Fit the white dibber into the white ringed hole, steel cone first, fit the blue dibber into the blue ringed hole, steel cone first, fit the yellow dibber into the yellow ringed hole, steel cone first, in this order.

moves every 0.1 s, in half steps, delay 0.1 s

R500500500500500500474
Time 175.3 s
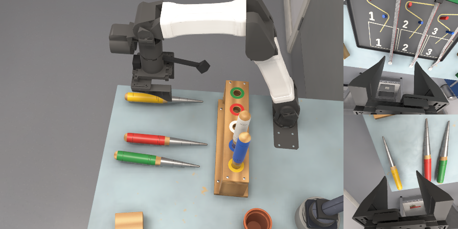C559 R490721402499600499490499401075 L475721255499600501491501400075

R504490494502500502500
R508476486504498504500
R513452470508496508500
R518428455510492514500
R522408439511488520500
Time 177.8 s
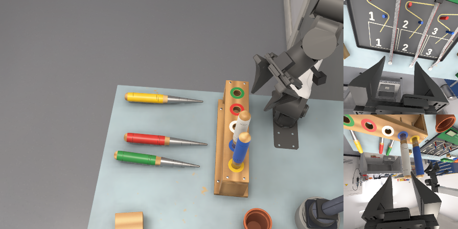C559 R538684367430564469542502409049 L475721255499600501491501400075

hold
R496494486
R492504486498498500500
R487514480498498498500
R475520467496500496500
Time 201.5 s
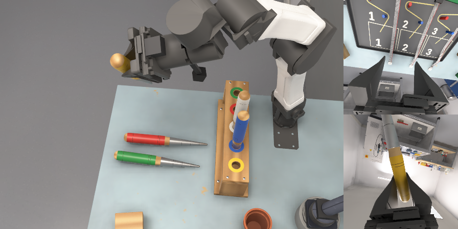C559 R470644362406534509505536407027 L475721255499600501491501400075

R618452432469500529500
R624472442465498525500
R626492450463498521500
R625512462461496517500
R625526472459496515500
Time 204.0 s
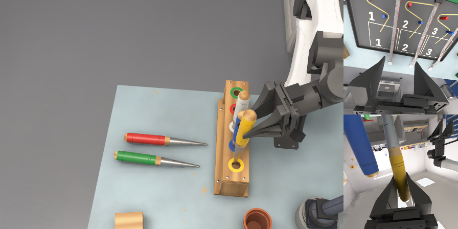C559 R527677346405518475524492403027 L475721255499600501491501400075

R500514496
R498512498
R496504498
hold
hold
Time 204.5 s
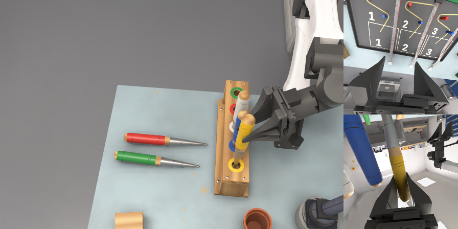C559 R527682346405518474524491403027 L475721255499600501491501400075

hold
R498500498
R498516500488504502500
R498536500
R500546496
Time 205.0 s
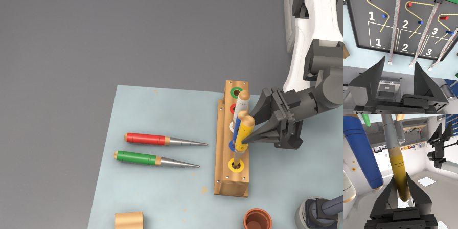C559 R527685346405518474524491403027 L475721255499600501491501400075

R498548492488504504500
R498542490
R496532492
R496522494
R496514496
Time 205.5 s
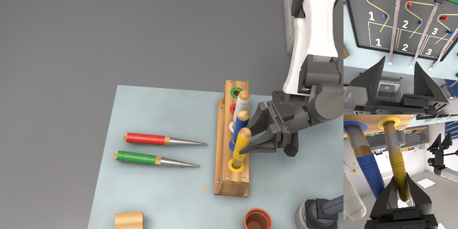C559 R528696345405518474525491404027 L475721255499600501491501400075

R496510496
hold
hold
hold
hold
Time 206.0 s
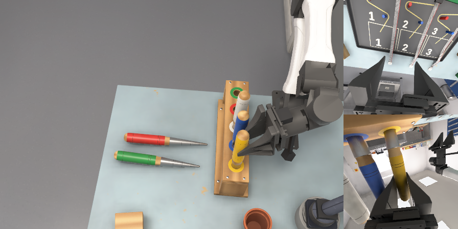C559 R527698345404515476523488403028 L475721255499600501491501400075

R500496498494502500511
R500496500
R500496502496502500500
R500492502
R502480504500502500500
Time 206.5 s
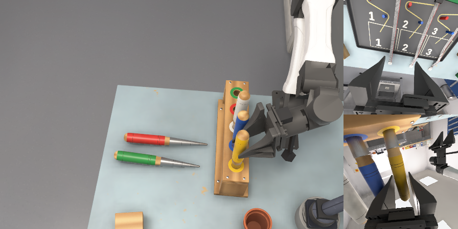C559 R527698345404515476523487403038 L475721255499600501491501400075

R504462504504502500500
R506438508
R508418512
R509406516
R511402518508500500500
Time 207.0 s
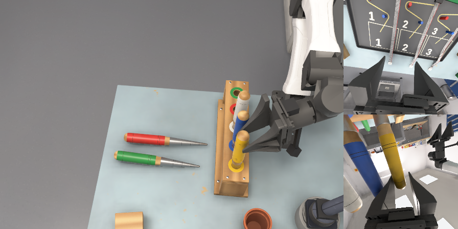C559 R528687344404514475523485404039 L475721255499600501491501400075

R512408512508486500500
R508418508508472500500
R506432502510458502500
R508446494512448502500
R512466488516450501500
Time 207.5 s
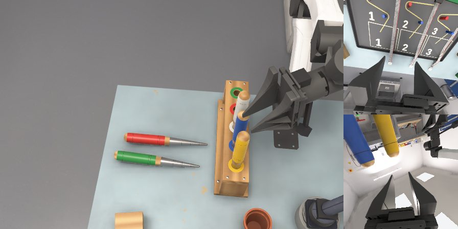C559 R529667347407513465533483407038 L475721255499600501491501400075

R516484487518454501500
hold
R516508489514474498500
hold
hold
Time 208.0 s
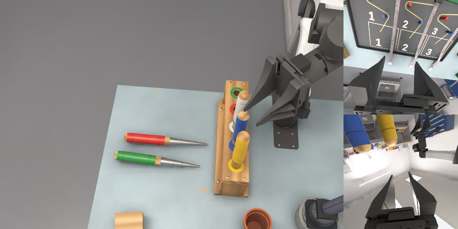C559 R530665346415515449549489414038 L475721255499600501491501400075

hold
hold
R502504500504498500500
hold
hold
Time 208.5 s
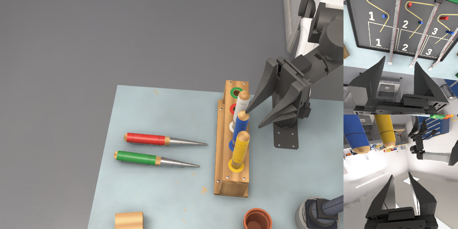C559 R531665345416516448551489415038 L475721255499600501491501400075

hold
hold
hold
hold
hold
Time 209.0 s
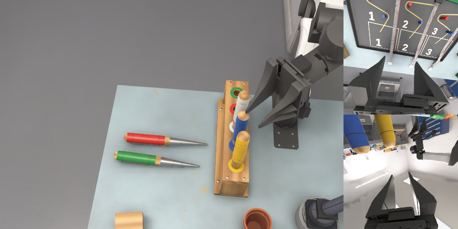C559 R531665345416516448551489415038 L475721255499600501491501400075

done
